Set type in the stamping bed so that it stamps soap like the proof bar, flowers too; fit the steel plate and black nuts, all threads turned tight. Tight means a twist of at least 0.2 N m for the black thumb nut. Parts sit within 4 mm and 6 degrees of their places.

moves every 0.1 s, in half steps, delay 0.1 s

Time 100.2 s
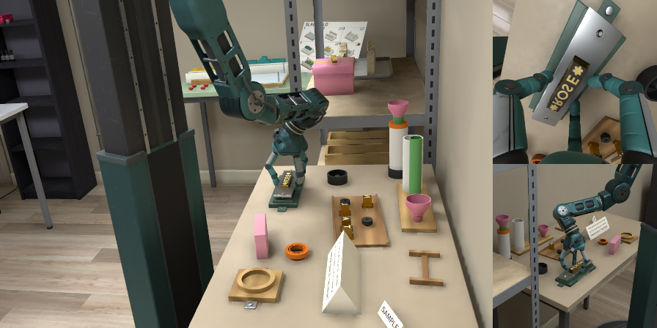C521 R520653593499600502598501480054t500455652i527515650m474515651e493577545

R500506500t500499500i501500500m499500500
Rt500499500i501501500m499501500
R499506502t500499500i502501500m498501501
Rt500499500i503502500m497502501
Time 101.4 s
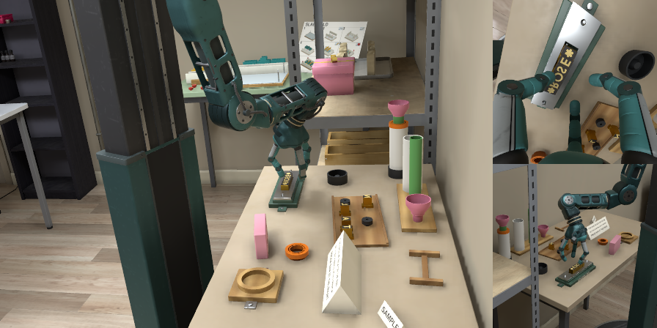C521 R524643589511599513596493474053t500459653i528516653m473516653e486580537

R552474405545532448500t500506499i498499499m502499499
R557486394537538455500t500506498i489494496m510494496
R562498392523544469500t500503500i499499500m501500500
R572506395509546495500t500503499i497498499m503498499
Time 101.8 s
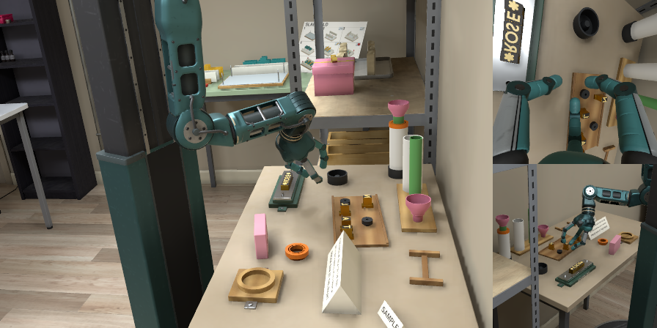C521 R537638568547582532581475446035t500470652i521512651m480512651e463582520

R580510396496546522500t500509498i492495497m508495497
R583516400487544547500t500500501i501501500m499501500
R577520404482540562500t500499502i505503502m495503502
R564522417481534564500t500497502
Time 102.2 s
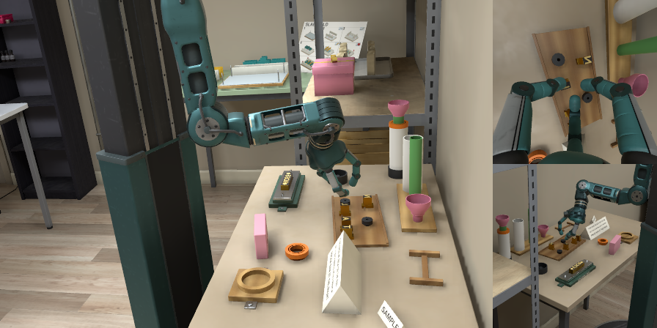C521 R553641546536592514563487423028t500474652i518510650m482510650e473583523

R546520436484528557500
R526516459488518539500
R511510481493508519500
R503506495497504507500
